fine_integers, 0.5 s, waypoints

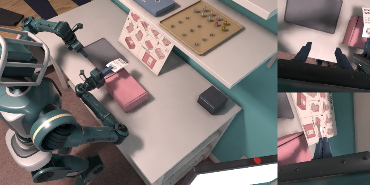R 472 30 965, 99 14 -1, 0 1 100, 0. L 402 196 1014, 34 1 -94, 0 -100 0, 66. Base. Camera 38 -745 1965, 37 45 -81, 77 -64 0
47193,2998,96519,11327,13234,12995,10,40175,19553,101414,-30890,-19,-5439,6631,0,0,0

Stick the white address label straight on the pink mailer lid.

47209,2918,96544,11330,13232,13005,0,40178,19434,101404,-30873,-14,-5440,6631,-2463,-1590,-1927
